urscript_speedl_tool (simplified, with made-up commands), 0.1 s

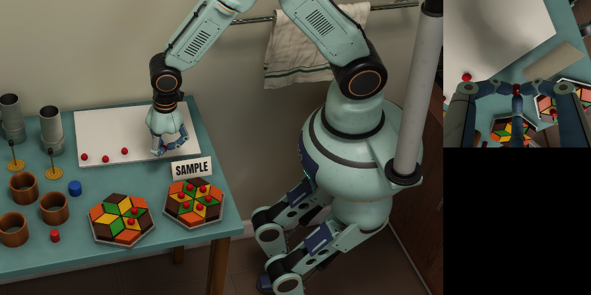R -61 1178 1171, 0 100 0, 63 0 -78, 13, tips 0 -16 132, 12 7 132, -11 7 133. Base. Camera 1248, 5 70 71, 100 -8 0

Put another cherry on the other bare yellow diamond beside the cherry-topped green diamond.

speedl(in_tool([-0.206, 0.090, -0.001, 0.01, 0.02, -0.08]), a=5)
rq_move(255)
set_thumb([0.000, 0.000, 0.000])
set_index([0.000, 0.000, 0.000])
set_middle([0.000, 0.000, 0.000])
set_base([0.000, 0.000, 0.00])
